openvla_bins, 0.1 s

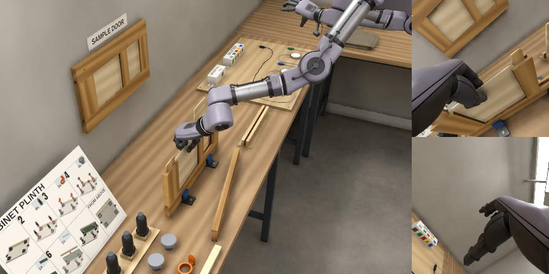R 401 -555 2066, -30 0 95, -74 -63 -24, 96, tips 15 -12 123, 26 105 124, 5 106 125, -16 106 122, -40 102 103. L -67 38 1547, -13 75 65, 88 38 -26, 3, tips 15 -37 124, 21 -55 126, 5 -54 125, -12 -43 56, -28 -40 51. Base. Camera 2010, 1 -80 -60

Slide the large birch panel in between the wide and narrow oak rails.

128 128 128 128 128 128 255 128 128 128 128 128 128 128 128 128 128 128 128 128 128 128 128 124 125 128 128 128 10 128 130 128 128 126 128 128 126 128 128 128 128 128 128 128 128 128 128
